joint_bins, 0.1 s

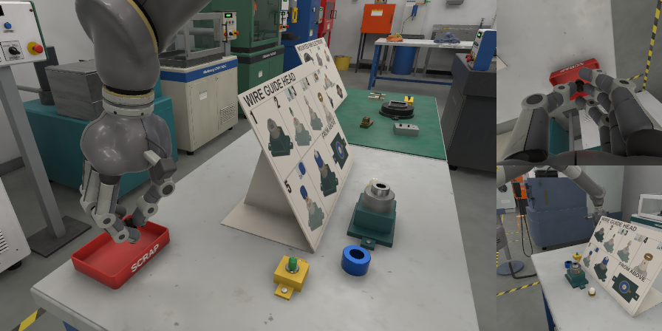R joints 25 60 -12 65 0 53 -73, 698 -394 949, 15 -10 -98, 93 34 11, 9, tips 0 -16 175, 30 7 176, 0 16 178, -30 3 176. Torso joints 862. Base. Camera 671 30 1236, -33 -83 -46, -93 37 0

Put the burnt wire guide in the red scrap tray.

130 134 127 118 128 132 129 0 128 128 128 128 128 128 128 128 128 128 128 128 128 128 128 128
